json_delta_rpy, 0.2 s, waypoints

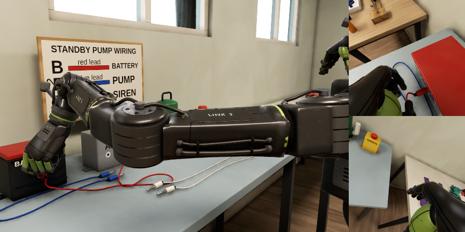R 463 -363 304, 0 0 -100, 100 0 0, 96, tips 15 -12 123, 21 106 124, 4 106 125, -13 107 122, -28 104 102. L 469 661 80, 41 -13 -90, 41 -85 31, 12, tips 18 -28 107, 17 -66 107, 7 -44 74, -10 -40 66, -22 -39 60. Base. Camera -300 665 352, 89 -41 -19, -42 -91 0

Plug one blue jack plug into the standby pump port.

{"right": {"position": {"x": -0.5, "y": -0.5, "z": 0.1}, "rotation": {"roll": 0.0, "pitch": -0.1, "yaw": 0.0}}, "left": {"position": {"x": -41.2, "y": -49.7, "z": 27.2}, "rotation": {"roll": 2.9, "pitch": 0.5, "yaw": -15.0}, "thumb": {"thumb_x": -0.6, "thumb_y": 0.6, "thumb_z": -0.1}, "index": {"index_x": -0.2, "index_y": -0.7, "index_z": -0.1}, "middle": {"middle_x": 0.0, "middle_y": 0.7, "middle_z": -0.6}, "ring": {"ring_x": 0.0, "ring_y": 0.0, "ring_z": 0.1}, "little": {"little_x": 0.2, "little_y": -0.1, "little_z": 0.0}}, "base": {"forward": 0.1, "left": 0.0, "turn_left": 0.0}}
